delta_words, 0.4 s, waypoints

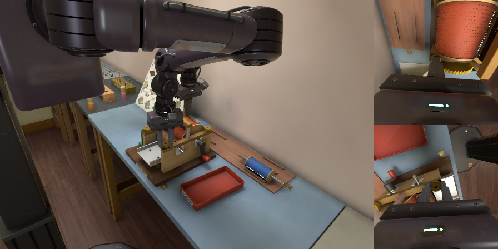R -58 445 647, -1 100 0, -92 -1 -38, 25. L 18 433 872, 0 100 0, -79 0 -61, 0. Base. Camera 1444, 2 49 87, 100 -4 0

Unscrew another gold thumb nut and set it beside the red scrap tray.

R right 1 ccw 49 close 8 L down 10 ccw 52 B500500500
